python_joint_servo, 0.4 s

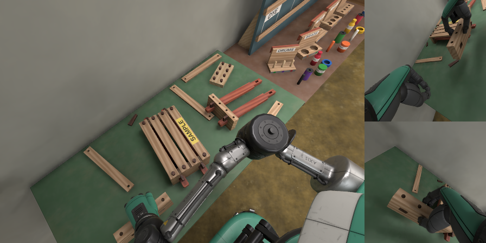R joints 115 -10 -88 85 69 -97 98, 435 195 202, -1 0 -100, 100 -10 -1, 22, tips 15 27 124, 24 64 126, 6 65 125, -10 41 56, -22 41 51. L joints 111 95 -87 97 118 -73 -40, 461 441 215, 5 -7 -100, -75 66 -8, 0, tips 14 -40 123, 18 -51 125, 6 -44 69, -10 -41 61, -21 -41 55. Torso joints 202. Base. Camera 287 128 828, 41 -32 -85, -68 -73 -6
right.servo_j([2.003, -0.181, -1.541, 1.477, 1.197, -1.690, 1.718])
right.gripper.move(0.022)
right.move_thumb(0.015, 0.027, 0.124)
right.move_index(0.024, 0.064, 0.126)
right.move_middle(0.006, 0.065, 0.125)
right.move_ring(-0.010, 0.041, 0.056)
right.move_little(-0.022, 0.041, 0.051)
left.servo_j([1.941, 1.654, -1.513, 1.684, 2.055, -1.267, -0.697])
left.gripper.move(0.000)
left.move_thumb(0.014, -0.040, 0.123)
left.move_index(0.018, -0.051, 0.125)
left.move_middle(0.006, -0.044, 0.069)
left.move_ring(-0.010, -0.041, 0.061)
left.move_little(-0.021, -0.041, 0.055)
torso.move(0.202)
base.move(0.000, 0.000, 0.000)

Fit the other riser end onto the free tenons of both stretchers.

right.servo_j([2.002, -0.159, -1.537, 1.498, 1.197, -1.688, 1.720])
right.gripper.move(0.008)
right.move_thumb(0.018, 0.056, 0.113)
right.move_index(0.022, 0.048, 0.120)
right.move_middle(0.005, 0.052, 0.119)
right.move_ring(-0.010, 0.043, 0.056)
right.move_little(-0.021, 0.041, 0.051)
left.servo_j([1.943, 1.646, -1.509, 1.695, 2.048, -1.265, -0.678])
left.move_thumb(0.015, -0.043, 0.122)
left.move_index(0.018, -0.047, 0.124)
base.move(0.009, -0.030, 0.000)
